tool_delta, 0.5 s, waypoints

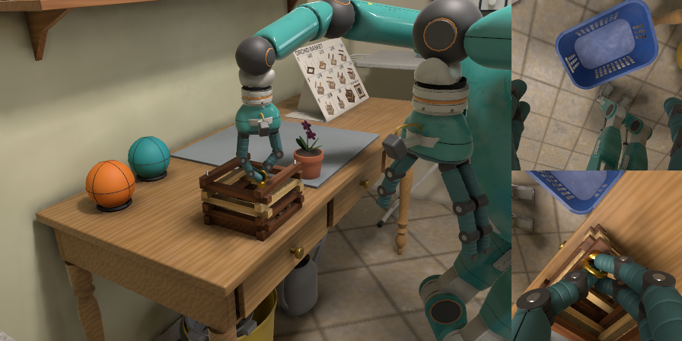R -9 363 856, -1 100 1, -98 0 -20, 0, tips 0 -5 145, 12 6 147, -12 4 146. L 206 295 516, 0 100 0, -50 -1 87, 126, tips 0 75 145, 12 -74 147, -12 -74 147. Base. Camera 514, -2 39 92, 100 5 0

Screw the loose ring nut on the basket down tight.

R501500482500500484522t500485501i500513500m500513501 L500500500 B500500500
